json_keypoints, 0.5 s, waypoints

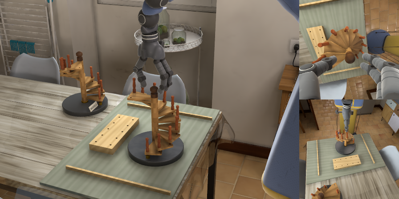R 698 -23 1064, -6 3 -100, -100 -1 6, 71, tips 0 -47 176, 15 47 177, -15 45 178. Base. Camera -166 1087 1735, 55 -69 -46, -79 -61 -3
{"arm": {"points": [705.2, -26.5, 1183.9, 743.0, -22.8, 1061.3, 652.5, -23.4, 1067.0], "thumb": [0.0, -47.0, 175.8], "index": [15.2, 47.4, 177.4], "middle": [-15.2, 45.0, 177.5]}, "base": [0.0, 0.0, 0.000]}

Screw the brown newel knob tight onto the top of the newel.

{"arm": {"points": [683.8, -33.4, 1260.3, 725.8, -28.0, 1139.2, 635.9, -37.8, 1141.5], "thumb": [0.0, -47.0, 176.8], "index": [15.2, 45.4, 178.4], "middle": [-15.2, 45.6, 177.7]}, "base": [0.1, 0.0, 0.000]}
